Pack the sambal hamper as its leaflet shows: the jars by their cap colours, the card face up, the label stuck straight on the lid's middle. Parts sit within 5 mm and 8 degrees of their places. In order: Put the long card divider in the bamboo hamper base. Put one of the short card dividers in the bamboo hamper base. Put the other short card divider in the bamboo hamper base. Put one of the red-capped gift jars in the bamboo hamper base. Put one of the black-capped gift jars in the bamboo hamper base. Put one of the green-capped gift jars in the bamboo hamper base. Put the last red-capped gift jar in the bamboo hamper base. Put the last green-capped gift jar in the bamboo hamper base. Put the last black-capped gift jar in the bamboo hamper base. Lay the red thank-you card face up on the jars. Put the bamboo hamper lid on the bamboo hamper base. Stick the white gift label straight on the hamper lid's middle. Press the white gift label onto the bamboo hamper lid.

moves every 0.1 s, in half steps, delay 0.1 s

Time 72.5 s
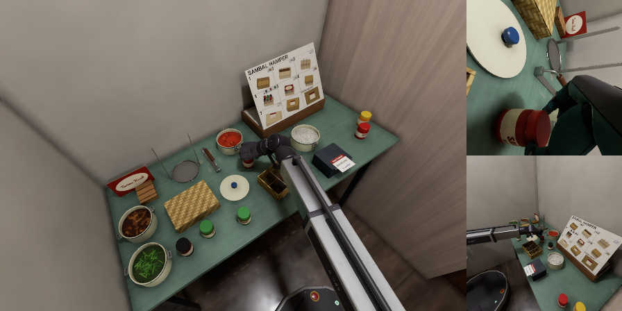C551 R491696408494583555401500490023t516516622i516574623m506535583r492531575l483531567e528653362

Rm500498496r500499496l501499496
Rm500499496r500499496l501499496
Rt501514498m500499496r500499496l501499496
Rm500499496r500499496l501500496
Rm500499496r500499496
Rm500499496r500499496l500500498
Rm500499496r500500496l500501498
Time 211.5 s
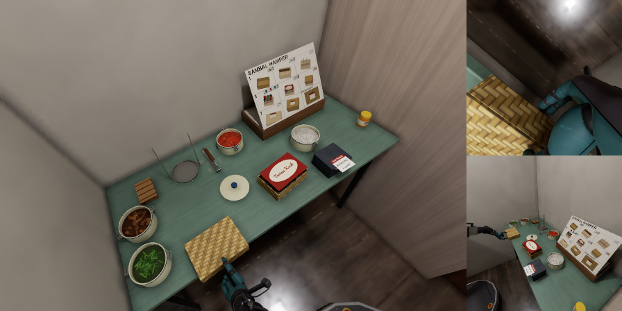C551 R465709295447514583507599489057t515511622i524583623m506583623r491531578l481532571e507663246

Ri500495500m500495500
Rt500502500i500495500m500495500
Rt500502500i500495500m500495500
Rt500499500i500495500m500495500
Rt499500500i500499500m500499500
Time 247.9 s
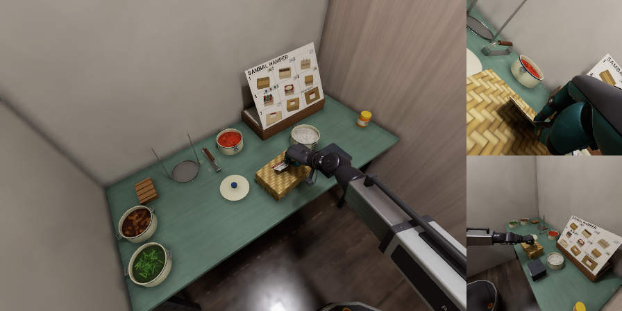C551 R533685385488595529436470571000t514543621i522554621m502551622r492528564l483531556e567640330

R501512498482500484500
R500512500481502485500t501520490m503488493
R499510502483502486500
R498508503484500488500
R498508503487498490500m499492496
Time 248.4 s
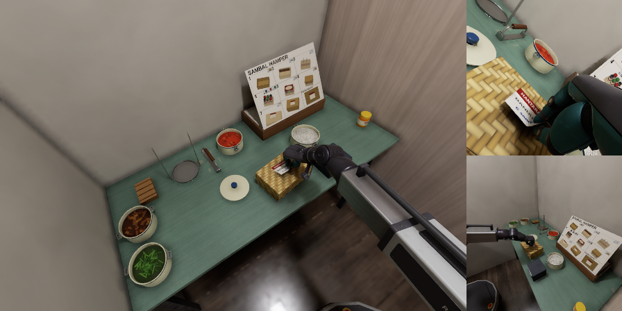C551 R534687385499599515434488574000t515543621i522554621m507552622r492528564l483531556e563637335

R499504502492500494500
hold
Rm500490495
R499502502
R499502502500498500500
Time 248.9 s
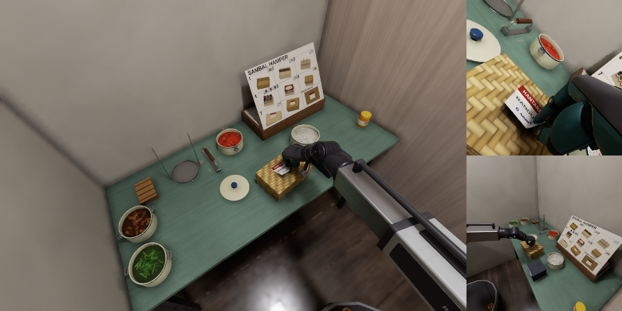C551 R534688385503599511433494574000t515543621i522554621m506552623r492528564l483531556e561635337

R498502499500494500500
R500502497500490500500
R501504498500490500500
R501504498500490500500
hold
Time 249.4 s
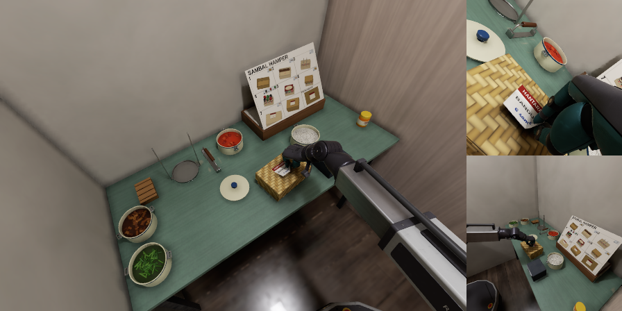C551 R534688384502599512428493569000t515543621i522554621m506552623r492528564l483531556e563636338

R498502499498496499500
hold
hold
R500506500
R500508500
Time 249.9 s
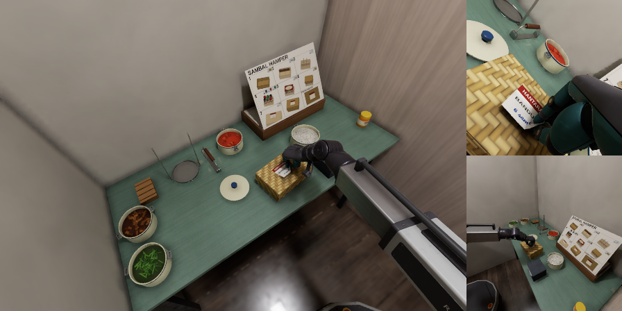C551 R534688384502599511427494568000t515543621i522554621m506552623r492528564l483531556e563636338

R499510502
R499510502t500521489m499491496
R499510502
R499510502t500517492i499493498m500494497
R499510502t500506498i500498499m500498499r500500499
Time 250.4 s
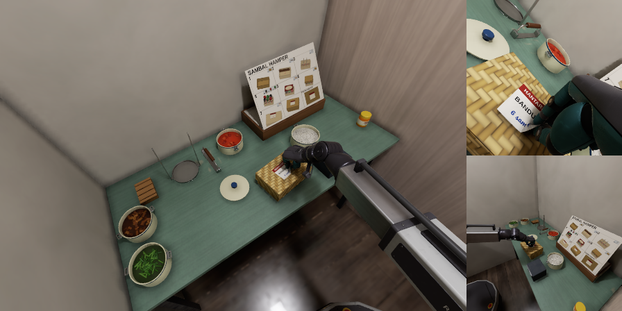C551 R534690384502599511427494568000t515542621i522554621m506552622r492528564l483531556e563637338

R499512502t500499500i500501500m500501500r500501500
Rr499500500
Rt500498500m500501500r500500499
Ri500501500m500502500r500500499
Rt500496500i500503500m500504500
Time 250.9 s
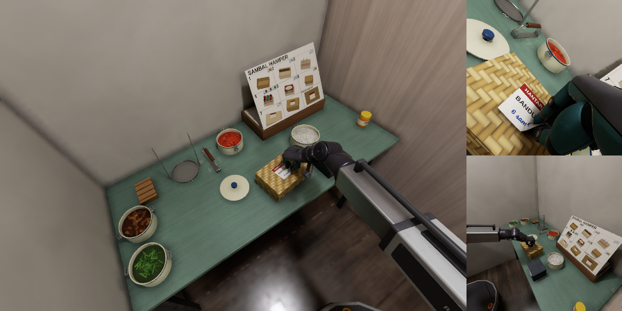C551 R534690384502599511427494568000t515542621i523556621m506553622r492529565l483531556e563637339

Rt500490501i500508501m500511501r500500503l500500503
Rt501487501i501512501m500513501r499501506l500500508
Rt501486502i501514502m501513502l500500506
Rt501486503i502513502m501510502l499501509
Rt500491503m500505501r500502508l499502509
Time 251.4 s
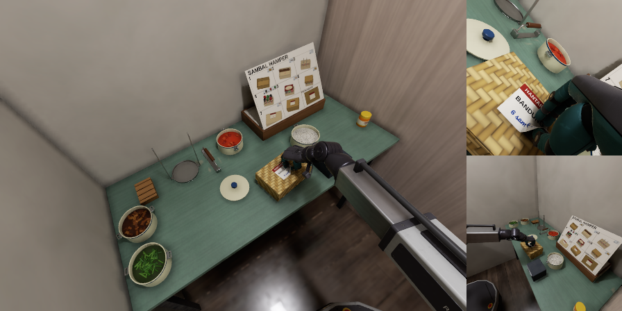C551 R534690384502599511427494568013t515537620i523565622m506564622r492529571l483530562e563637339

R498510503t500494503i501500501m500499501
R496510505t500495502i500496500m500497500
R492512507i500494500m500496500
R491514508t500502500i499496499m500498499r500500499l501500500
R493514509t501511497i499494498m500496498r500499496l501499497
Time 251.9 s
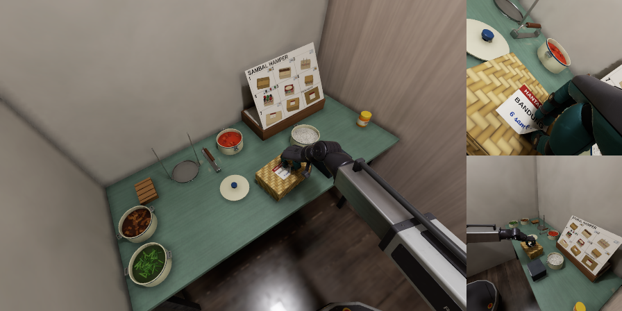C551 R533690384502599511427494568016t515533620i524564623m506564623r492531578l481532571e562637339

R494514508t503519493i499491497m499492496l502499496
Rr500499496
Rt503511496i499496499m500497499r500499496l502500496
Rt502504499i500499500m501505503r500499496l502499496
Rt501501500i500501500l501500498
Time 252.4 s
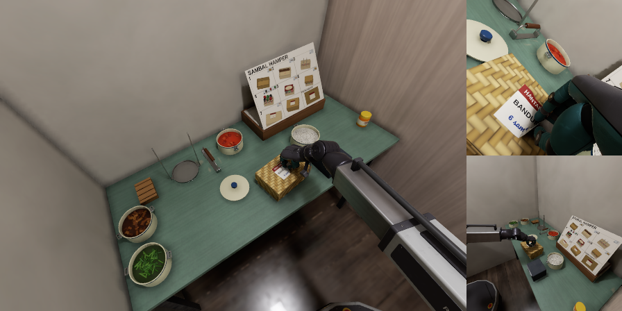C551 R533690385502599511427494568004t514540619i523561622m506557620r492530573l483531564e562637340

R502512501t501500500i501500500m500501500r500500501l500500501
R504512498t500501500i500499500m499497498r500501502l499500503
R505512497t500499500i500499500m499497498
R505512497t499500500
R505512497t500499500i500499500l500501501
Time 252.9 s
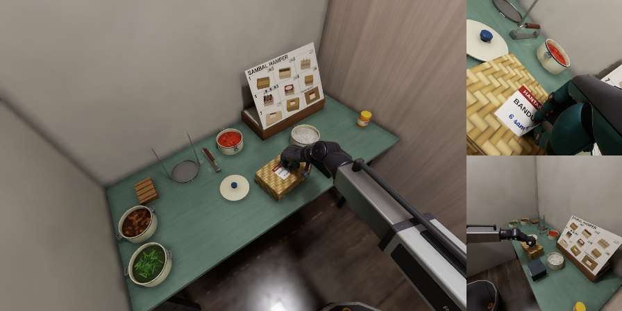C551 R533690385501599511427493568005t514540619i524563622m505557619r492530574l482530566e563638339

R507512495t500499500m500501500
R507512495t500495500i500501499m500504500
R507512495t499497500i499496498m500501500
R505512497t499494500i499498498m500504500
R505512497t499486501i500502499m500508502r500500501l500500502
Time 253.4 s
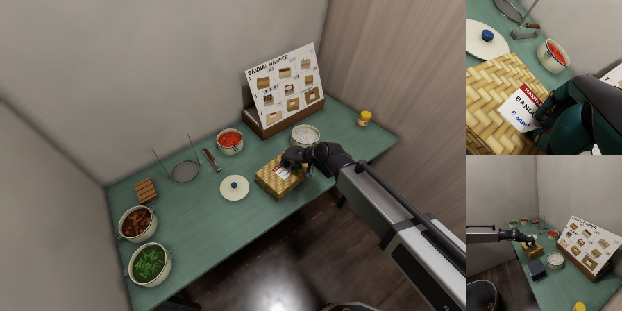C551 R535690384501599512427493568011t515537619i524567622m505559619r492531574l482531566e564638338

Rt500478502i500510500m501514503r499500502l500501502
Rt499472503i500515501m501516503r499501503l500501502
Rt500470503i500516501m501518504l500501502
Rt500470503i500515500m501514502l500501502
R501510498t500482503i500500501m500503500
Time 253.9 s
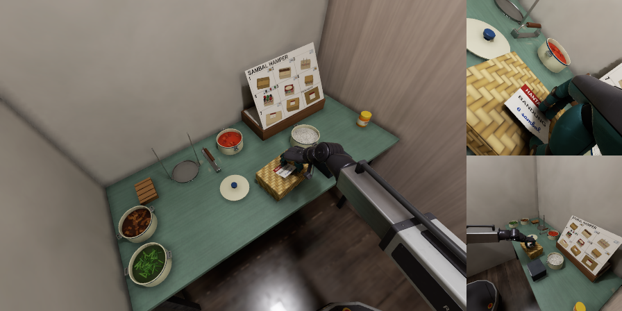C551 R535690383502599511427494568045t515522619i523584622m506580623r491532578l482532569e564637338

R500502500t500492503i500495501m500498500
R500494500t501496503i500493501
R499488504499504502500t501495502i501500500m500499500
R495488509496508502500t501503500i500495500m500494499r500499498l501499499
R489490514490514503500t501514497i499490499m500489498r500499496l501499497
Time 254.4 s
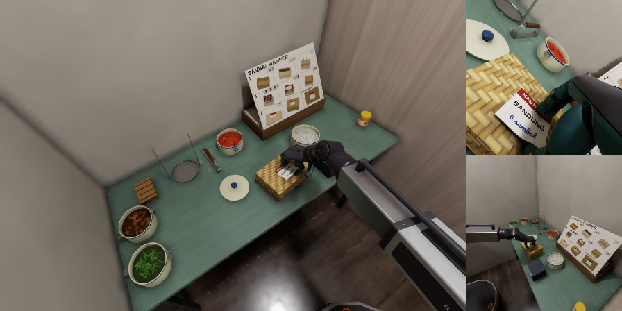C551 R535688384502600509429495570048t515516622i524579623m506578623r491532578l482532569e563635338

R486492517488516503500t502521495i499486498m499487497r500499496l502499496
R489492517488516503500t499497501i500503500m500505501r500500501l500501502
R492492514490514503500l500501502
R494496508l500500503
Rl500500502
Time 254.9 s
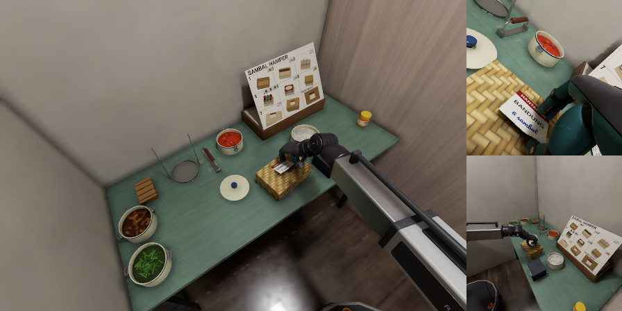C551 R532686387500600500438500579044t515519622i523577623m506578623r491531578l482532569e560632343

hold
hold
R501504498500496500500
R501506496500494500500
R501506496500492500500
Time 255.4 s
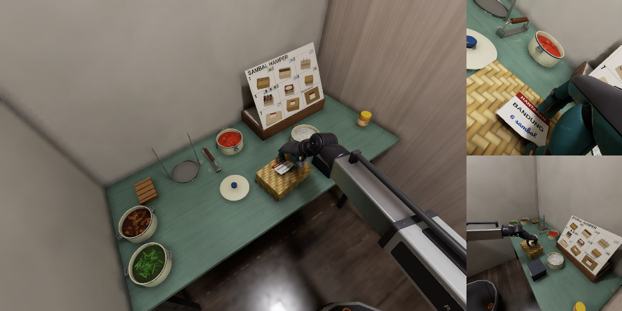C551 R532687386500600500436500577046t514517622i523578623m506578623r491531578l482532570e560633343

R501506496500492500500
R501506496500492500500
R501506493500492500500
R499506494500490500500
R501506496498492499500
